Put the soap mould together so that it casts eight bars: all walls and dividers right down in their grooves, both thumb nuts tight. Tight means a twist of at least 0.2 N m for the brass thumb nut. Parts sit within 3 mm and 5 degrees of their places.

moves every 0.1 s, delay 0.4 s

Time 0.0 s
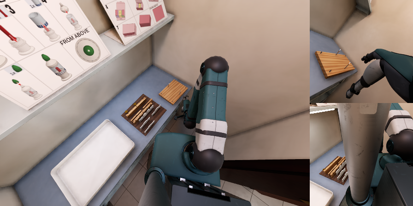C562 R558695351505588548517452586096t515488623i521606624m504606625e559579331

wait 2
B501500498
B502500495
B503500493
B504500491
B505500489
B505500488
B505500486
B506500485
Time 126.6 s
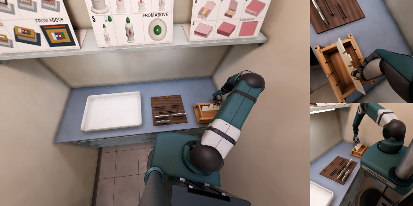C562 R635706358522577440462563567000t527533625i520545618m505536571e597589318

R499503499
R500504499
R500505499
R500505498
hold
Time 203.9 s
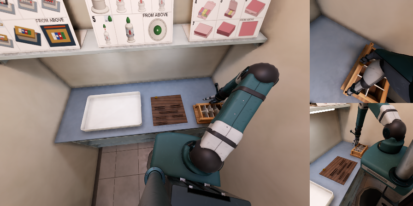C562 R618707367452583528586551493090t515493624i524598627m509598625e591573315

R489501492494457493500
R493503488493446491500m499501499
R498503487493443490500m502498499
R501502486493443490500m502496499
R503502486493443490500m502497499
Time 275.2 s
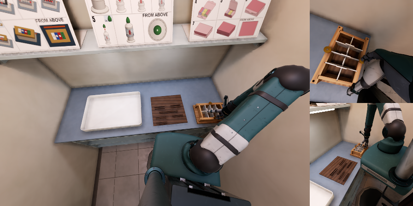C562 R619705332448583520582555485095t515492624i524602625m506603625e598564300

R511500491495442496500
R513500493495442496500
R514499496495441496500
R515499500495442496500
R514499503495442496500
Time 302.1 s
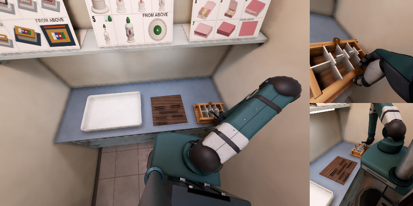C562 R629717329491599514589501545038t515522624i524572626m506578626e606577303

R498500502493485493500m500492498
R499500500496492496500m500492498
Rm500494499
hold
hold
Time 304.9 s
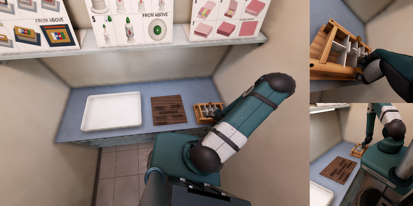C562 R629717330518597486550503587017t517532624i523564625m506563625e603576306

R500500500504508504500
R500500500505511506500
R501500499506514507500
R502500498507515507500t501526489i498489496
R502500498508515507500t501522492i498492498m500485494
R502500497508515507500t503525490i498491497m500483493
R502500497508515507500t505528488i498489496m499481492
R502500497508515507500t506530487i498488496m498480491
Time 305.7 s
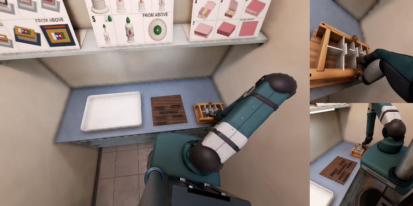C562 R629717330509599492563501578016t514532624i524562625m506564626e604576305

R502500496508516507500t508530487i498489496
R502501496508516507500
R502501496508516507500
R502500496508516507500
R502501496507515507500t512529488i496488496
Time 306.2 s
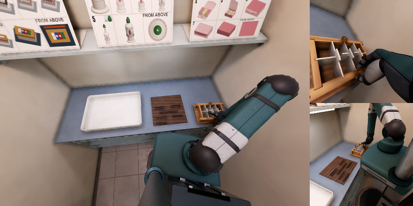C562 R629717330497600504580500560016t510532623i524561625m508565626e605577304

R501501496506513506500
R501501496505510505500
R500501498503506503500t514529487i497486494
hold
hold
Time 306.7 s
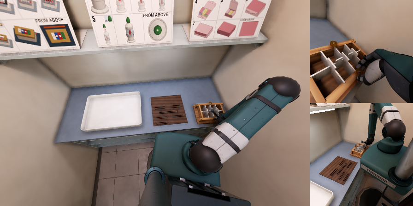C562 R629717330488597523594504534014t508533623i525561625m507564625e607578302

R499501499t512523492i498489496m498487495
Rt504508498i499496499m499496499
Rt500499500i500501500m500501500
Rt500497500i500503500m501503500
Rt501495500i500505500m501505500
Rt504490501i500509500m500510501
Rt505492501m499510501
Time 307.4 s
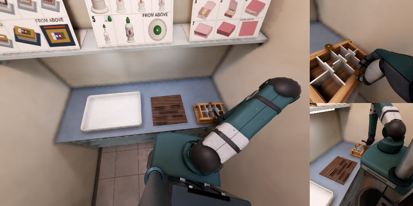C562 R629717330487595529597506525015t508532623i524563625m507562624e607578302

R501501500t505495501i500503500m499510502
R501501500m499509502
Rm499508502
Rt501500500m499508502
Rm499508503
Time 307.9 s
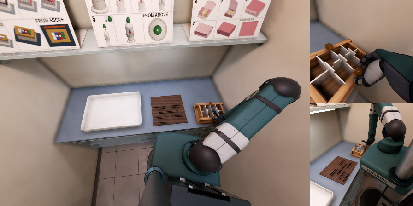C562 R629717330486595529597507525033t512523624i524572625m507570624e608578302

hold
R500500501t500493500i500507500m499514502
R500490501t500481500i500519500m499529500
R501478500t500477500i500523500m500535499
R501467493497500502500m501518499
R502462483494500503500m501499500
R503461473492501505500m501491501
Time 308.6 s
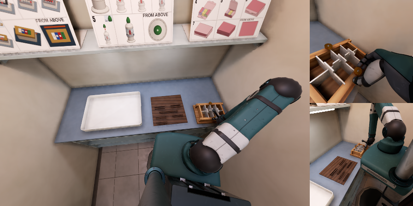C562 R629717329486595529597506525038t515521624i524573625m505575625e608578302

R504463468491501506500
R504469471492501505500
R503476478494500504500
R502487488496500503500
R502496495
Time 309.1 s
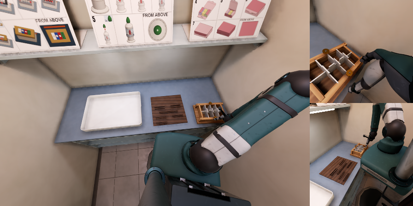C562 R630700322482596522596512523085t515498624i524596625m506599625e601560292

hold
hold
hold
R500500500
hold
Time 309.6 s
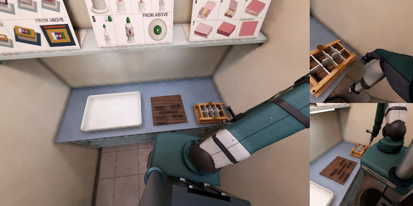C562 R631690312477596514596520521084t515498624i524596625m506597626e595549283

hold
hold
hold
hold
hold
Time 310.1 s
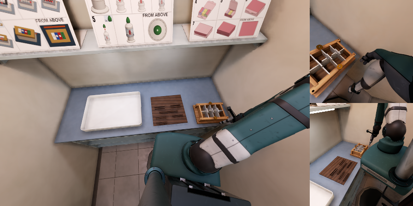C562 R631690312476596513596520521084t515498624i524596625m506597626e595549283

hold
hold
hold
hold
hold
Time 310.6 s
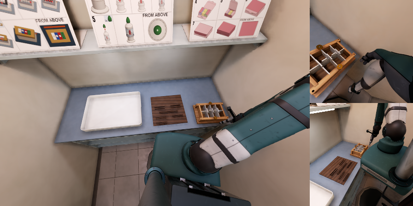C562 R631690312476596513596520521084t515498624i524596625m506597626e595549283

done
